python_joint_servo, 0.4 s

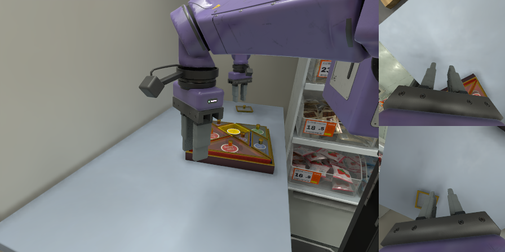R joints 151 21 3 118 135 47 -124, 426 -287 83, -6 -1 -100, 74 67 -5, 30. L joints 143 77 40 120 -47 -104 -59, 420 340 153, 1 0 -100, 76 -65 0, 30. Torso joints 727. Base. Camera 306 675 355, 32 -86 -40, -93 -36 1
right.servo_j([2.634, 0.358, 0.051, 2.068, 2.358, 0.815, -2.170])
right.gripper.move(0.030)
left.servo_j([2.497, 1.341, 0.695, 2.102, -0.825, -1.823, -1.031])
left.gripper.move(0.030)
torso.move(0.727)
base.move(0.000, 0.000, 0.000)

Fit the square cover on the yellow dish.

right.servo_j([2.729, 0.398, -0.232, 2.099, 2.495, 0.687, -2.383])
left.servo_j([2.496, 1.341, 0.695, 2.102, -0.826, -1.823, -1.031])
